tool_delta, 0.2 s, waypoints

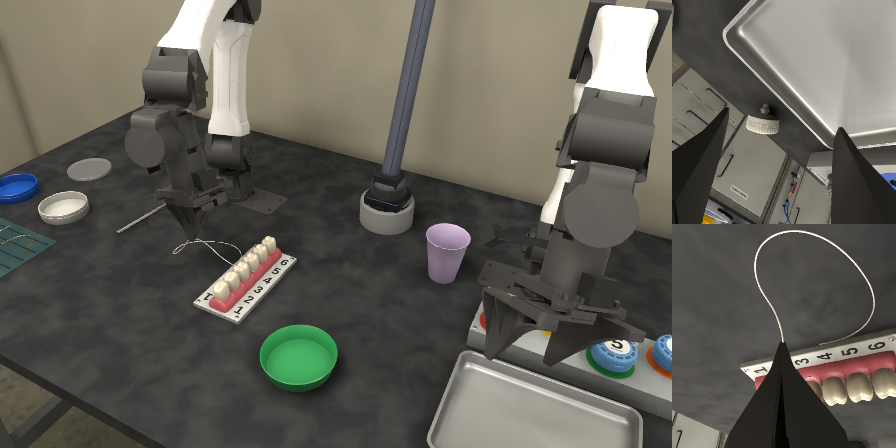R -230 533 713, 19 94 -27, 63 8 77, 0. L 213 466 412, -19 87 -45, 95 28 14, 75. Camera 590, 1 58 81, 100 -1 0

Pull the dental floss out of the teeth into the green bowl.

R521496486508502507500
